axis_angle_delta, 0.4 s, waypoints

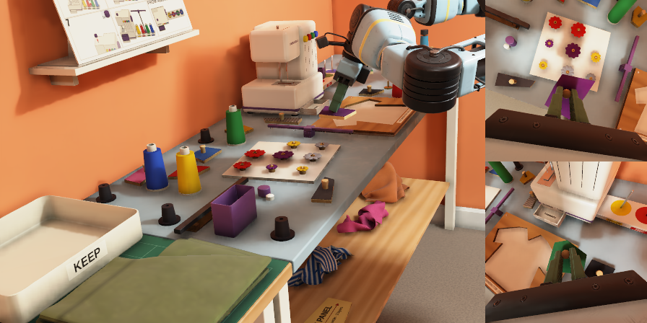R 583 -303 124, 53 35 -77, 56 -83 0, 14. L 508 282 155, 41 3 -91, 7 -100 0, 14. Base. Camera 107 1628 551, 41 -84 -35, -91 -41 -10

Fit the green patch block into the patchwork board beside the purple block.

right position: 0.1 0.1 0.0; rotation: -0.08 0.91 -0.40 0.4; gripper: 0.0
left position: 0.1 0.1 -0.1; gripper: 0.0
base: -0.2 -6.0 1.4
